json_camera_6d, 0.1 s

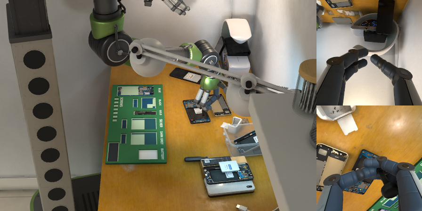R 169 13 1702, -13 86 49, -71 26 -65, 0, tips 0 4 125, 12 -1 128, -12 4 128. L 95 -357 1783, 76 57 31, 8 -55 83, 4, tips 0 11 146, 12 -10 147, -12 -10 147. Base. Camera 1054, 0 -81 -58
{"right": {"position": [0.169, 0.013, 1.702], "rotation": [0.693, 0.430, -0.578, -0.709, 0.264, -0.654], "gripper": 0.000, "thumb": [0.000, 0.004, 0.125], "index": [0.012, -0.001, 0.128], "middle": [-0.012, 0.004, 0.128]}, "left": {"position": [0.095, -0.357, 1.783], "rotation": [-0.642, 0.609, 0.466, 0.078, -0.553, 0.830], "gripper": 0.004, "thumb": [0.000, 0.011, 0.146], "index": [0.012, -0.010, 0.147], "middle": [-0.012, -0.010, 0.147]}, "base": [0.000, 0.000, 0.000]}

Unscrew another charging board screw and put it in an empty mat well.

{"right": {"position": [0.168, 0.014, 1.702], "rotation": [0.694, 0.430, -0.578, -0.708, 0.264, -0.655], "gripper": 0.000, "thumb": [0.000, 0.018, 0.112], "index": [0.012, -0.015, 0.119], "middle": [-0.012, -0.007, 0.121]}, "left": {"position": [0.095, -0.357, 1.783], "rotation": [-0.642, 0.609, 0.466, 0.078, -0.553, 0.830], "gripper": 0.005, "thumb": [0.000, 0.012, 0.146], "index": [0.012, -0.011, 0.147], "middle": [-0.012, -0.010, 0.146]}, "base": [0.000, 0.000, 0.000]}
